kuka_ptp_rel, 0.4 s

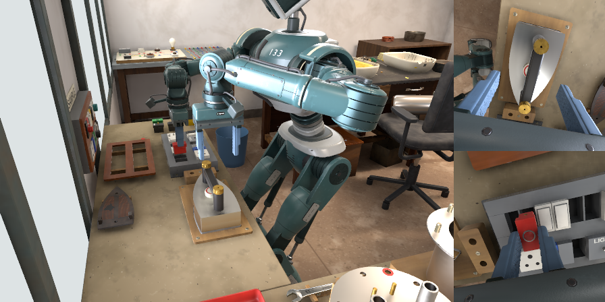R joints 76 18 -77 99 -103 100 85, 422 -18 94, 2 0 -100, -10 -99 0, 23. L joints 100 66 -87 114 99 -100 -48, 399 297 195, 0 0 -100, 99 -11 0, 75. Torso joints 349. Base. Camera 649 979 560, -33 -83 -45, -93 37 0

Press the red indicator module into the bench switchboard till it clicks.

R: PTP_REL {A1 -1.64, A2 0.25, A3 -1.38, A4 -0.21, A5 -1.82, A6 -1.75, A7 -0.35}
R: GRIP(14.8)
